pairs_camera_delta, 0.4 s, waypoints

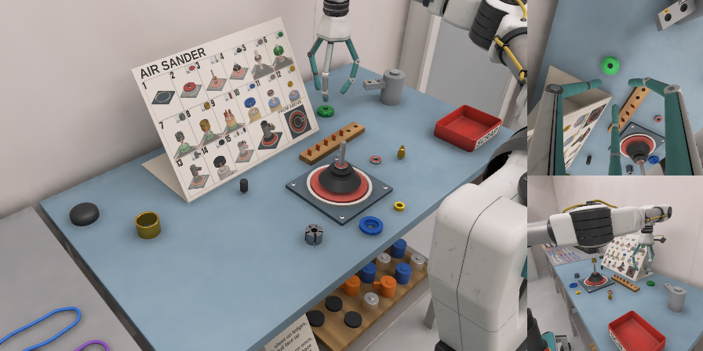R 169 -219 1264, 1 79 61, 67 45 -59, 60, tips 0 -36 200, 32 18 200, -31 18 200. Base. Camera 705, -1 -78 -62

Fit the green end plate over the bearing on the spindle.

position x=+1 y=+10 z=+61 rotation rx=+0.9 ry=-2.8 rz=-2.2 grip=-1 thumb thumb_x=+0 thumb_y=+0 thumb_z=+0 index index_x=+0 index_y=+0 index_z=+0 middle middle_x=+0 middle_y=+0 middle_z=+0 | base forward=+0 left=+0 turn_left=+0.0
